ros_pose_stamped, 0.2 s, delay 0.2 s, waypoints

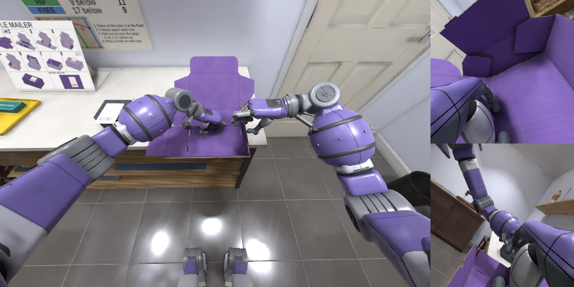R 447 -78 142, -1 57 -82, -2 82 57, 26, tips 17 18 107, 16 75 107, 6 44 75, -10 40 66. L 547 13 -3, 1 0 -100, -32 95 0, 22, tips 16 -21 105, 17 -71 106, 6 -44 72, -10 -40 65. Base. Head 0 56. Camera 157 0 491, 56 0 -83, 0 -100 0
right_pose: {position: {x: 0.4474, y: -0.0779, z: 0.1424}, orientation: {x: 0.009, y: -0.955, z: -0.298, w: 0.002}}
right_gripper: {position: 0.0260}
right_thumb: {thumb_x: 0.0166, thumb_y: 0.0184, thumb_z: 0.1067}
right_index: {index_x: 0.0163, index_y: 0.0751, index_z: 0.1072}
right_middle: {middle_x: 0.0059, middle_y: 0.0439, middle_z: 0.0745}
right_ring: {ring_x: -0.0100, ring_y: 0.0402, ring_z: 0.0661}
left_pose: {position: {x: 0.5472, y: 0.0128, z: -0.0030}, orientation: {x: -0.162, y: 0.987, z: 0.002, w: 0.004}}
left_gripper: {position: 0.0215}
left_thumb: {thumb_x: 0.0159, thumb_y: -0.0209, thumb_z: 0.1052}
left_index: {index_x: 0.0170, index_y: -0.0712, index_z: 0.1057}
left_middle: {middle_x: 0.0062, middle_y: -0.0436, middle_z: 0.0722}
left_ring: {ring_x: -0.0098, ring_y: -0.0401, ring_z: 0.0646}
base: {forward: 0.0000, left: 0.0000, turn_left: 0.000}
head: {pan: 0.001, tilt: 0.978}

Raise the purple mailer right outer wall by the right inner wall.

right_pose: {position: {x: 0.4490, y: -0.0676, z: 0.1395}, orientation: {x: 0.002, y: -0.954, z: -0.299, w: 0.002}}
right_gripper: {position: 0.0254}
right_thumb: {thumb_x: 0.0165, thumb_y: 0.0191, thumb_z: 0.1066}
right_index: {index_x: 0.0162, index_y: 0.0751, index_z: 0.1072}
right_middle: {middle_x: 0.0063, middle_y: 0.0438, middle_z: 0.0743}
right_ring: {ring_x: -0.0098, ring_y: 0.0404, ring_z: 0.0659}
left_pose: {position: {x: 0.5450, y: 0.0134, z: -0.0161}, orientation: {x: -0.161, y: 0.987, z: 0.000, w: 0.000}}
left_gripper: {position: 0.0254}
left_thumb: {thumb_x: 0.0162, thumb_y: -0.0206, thumb_z: 0.1059}
left_index: {index_x: 0.0160, index_y: -0.0749, index_z: 0.1077}
left_middle: {middle_x: 0.0062, middle_y: -0.0437, middle_z: 0.0717}
left_ring: {ring_x: -0.0098, ring_y: -0.0400, ring_z: 0.0639}
base: {forward: 0.0008, left: 0.0000, turn_left: 0.000}
